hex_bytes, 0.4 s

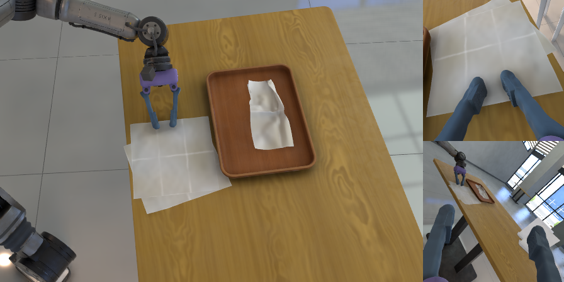R -401 747 39, 61 7 79, 74 -40 -54, 100. L -115 1000 672, 11 61 -78, -99 0 -14, 22. Camera 1769, 0 85 53, 100 0 0

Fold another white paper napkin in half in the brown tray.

8008008008008008000006C9801672800800800C87
